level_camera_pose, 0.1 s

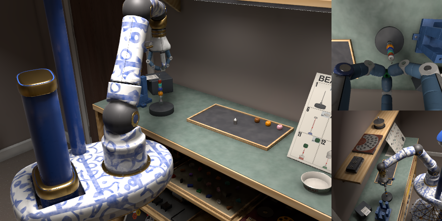R -46 500 1494, 0 100 0, -27 0 96, 7, tips 0 -11 131, 10 5 132, -11 7 132. Base. Camera 694, -2 42 91, 100 5 0
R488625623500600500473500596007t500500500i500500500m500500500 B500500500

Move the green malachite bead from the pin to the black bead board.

R498625620500600500473500596000t500506496i490495493m509494494
